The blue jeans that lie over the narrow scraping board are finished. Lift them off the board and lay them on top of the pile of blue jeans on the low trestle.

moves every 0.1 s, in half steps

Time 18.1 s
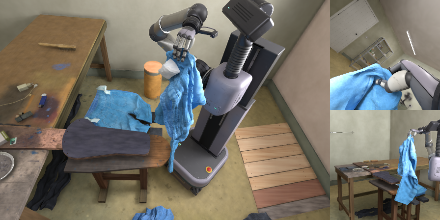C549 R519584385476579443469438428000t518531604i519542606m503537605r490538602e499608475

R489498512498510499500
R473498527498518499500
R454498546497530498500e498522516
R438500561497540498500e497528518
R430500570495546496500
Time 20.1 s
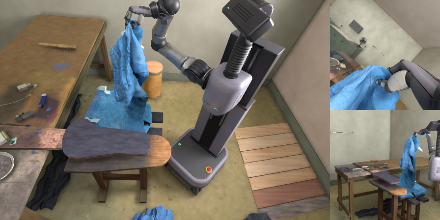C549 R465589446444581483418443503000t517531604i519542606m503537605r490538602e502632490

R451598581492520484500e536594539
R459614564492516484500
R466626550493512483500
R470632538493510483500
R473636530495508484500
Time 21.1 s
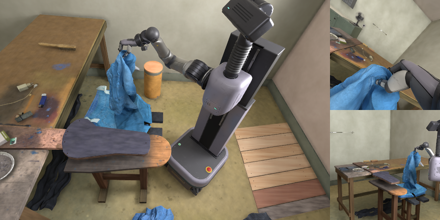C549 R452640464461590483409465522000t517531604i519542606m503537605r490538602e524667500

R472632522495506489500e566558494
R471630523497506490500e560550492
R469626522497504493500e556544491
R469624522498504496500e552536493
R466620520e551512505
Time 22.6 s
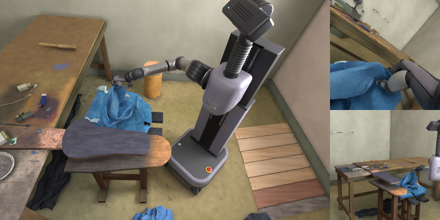C549 R430712477461591483410467528000t517531604i519542606m503537605r490538602e539671503

R464608516502502504500
R469594515502500504500
R475576511502500504500
R485548507t500528486i496479489m502492495
Rt498521491i497483492m501494496
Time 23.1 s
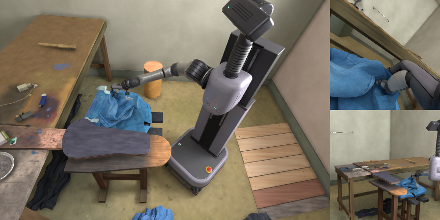C549 R424730480459590484411464528000t517531604i519542606m503537605r490538602e534679497

Rt497514495i497487495m501496498
hold
hold
Ri494490496
hold
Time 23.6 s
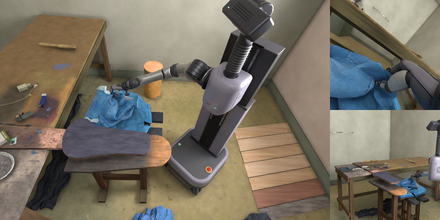C549 R424731480459590484411464528000t517529605i521540605m503538606r490538602e534680496

hold
R500498500i497489495
R499498502
Re501506496
Ri494491496
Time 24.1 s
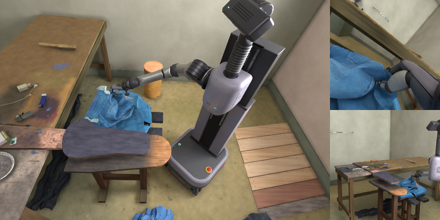C549 R424731481459590484411464528000t516529605i522539605m503538606r490538602e534680496

hold
Ri496490495
Ri501488495
hold
R500498497
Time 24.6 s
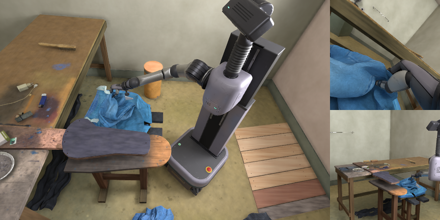C549 R424731481459590484411464528000t516529605i519541605m503537606r490538602e534680496

Rm501496497
hold
hold
R501496498t498512496i497494497m501500499r499505502
R501492498t497492502i499513503m499520504r498520505
R501490498t497469501i500536502m497543502r496542503
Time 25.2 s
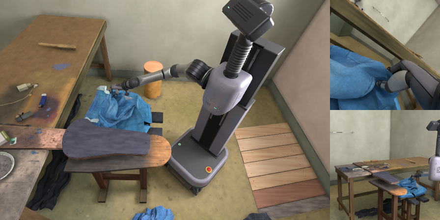C549 R424730481459590484411464528007t514527605i519546607m502548608r488550606e534680496

R501486498t498461499i501544499m500544500r500542499
R502476497t499468497i499532498r502531496
R506460495i498519496m503516497
R512442494r502507497
R516426492
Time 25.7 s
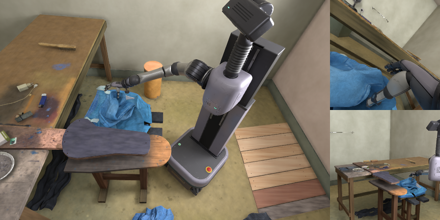C549 R425724480459590484411464528081t513490603i518589604m504589606r489589603e535677498

R521412488e522466528
R526402484r500501500
R535390479
R545380476e534462527
R550372472
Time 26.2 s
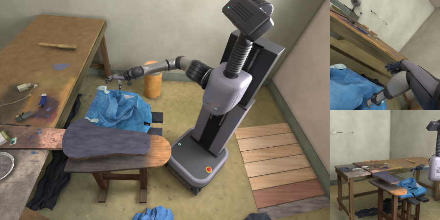C549 R431703477459590484411464528081t512490603i518589604m504589606r489590602e540670504

R553372471
R547386472
R538408478e517480510
R525440486e511490505
hold
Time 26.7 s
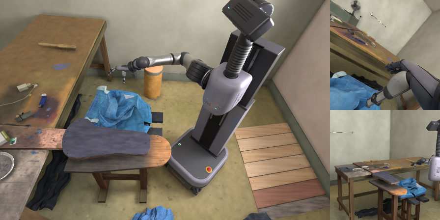C549 R439684473459590484411464528081t512490603i518589604m504589606r489590602e545664507

hold
hold
hold
hold
hold
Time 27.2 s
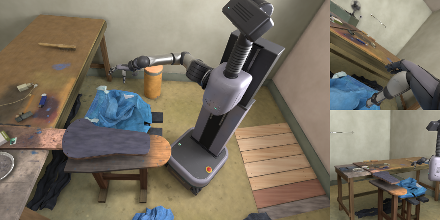C549 R439683473459590484411464528081t512490603i518589604m504589606r489590602e545664508

hold
hold
hold
hold
hold
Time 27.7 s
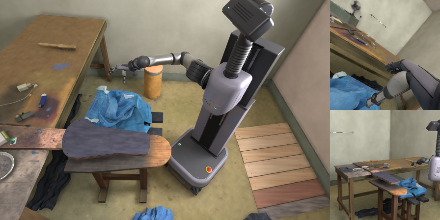C549 R439683473459590484411464528081t512490603i518589604m504589606r489590602e545664508

done
